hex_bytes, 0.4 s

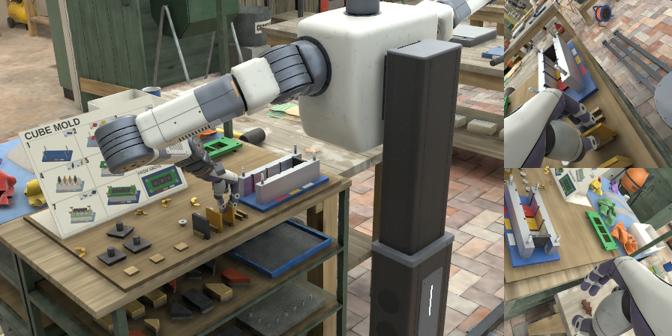R 276 660 1899, 0 100 0, -99 0 11, 36, tips 15 22 124, 24 72 125, 6 73 125, -10 40 66, -21 39 60. L -100 801 1526, 0 100 0, -73 0 -69, 2, tips 15 -39 125, 24 -55 126, 6 -56 125, -10 -40 62, -21 -39 56. Base. Camera 861, -2 41 91, 100 4 0

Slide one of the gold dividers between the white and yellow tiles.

800800800800800800A078008008008008008008008008008008008008008008007DE734428800800800FFF8008008008008008008008008008017F47D27F97FC7E3800800800
